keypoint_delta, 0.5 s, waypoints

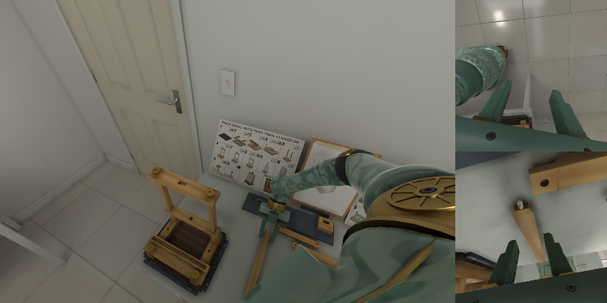R 153 726 306, -26 77 -58, 91 0 -42, 36. L -515 399 -47, 1 100 -1, -71 1 70, 54. Base. Head -35 42. Camera 767, 0 67 74, 100 0 0

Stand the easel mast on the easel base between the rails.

R500524499499501501499501501 L500500500 B500499500 E500500
